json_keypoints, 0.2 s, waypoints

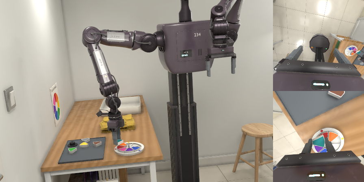R 198 -453 70, 0 0 -100, -91 42 0, 43. L 372 55 403, 0 0 -100, 0 -100 0, 110. Base. Camera 1740 -552 678, -96 14 -22, 16 98 -8
{"right": {"points": [197.7, -453.1, 189.8, 226.5, -465.8, 69.8, 169.3, -439.3, 69.8]}, "left": {"points": [372.1, 54.6, 522.5, 371.8, -10.2, 402.4, 371.8, 119.8, 402.7]}, "base": [0.0, 0.0, 0.000]}

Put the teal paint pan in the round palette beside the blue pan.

{"right": {"points": [193.8, -428.1, 190.0, 216.8, -448.0, 69.9, 171.2, -407.1, 70.0]}, "left": {"points": [372.0, 54.6, 522.5, 371.8, -10.3, 402.4, 371.8, 119.7, 402.6]}}
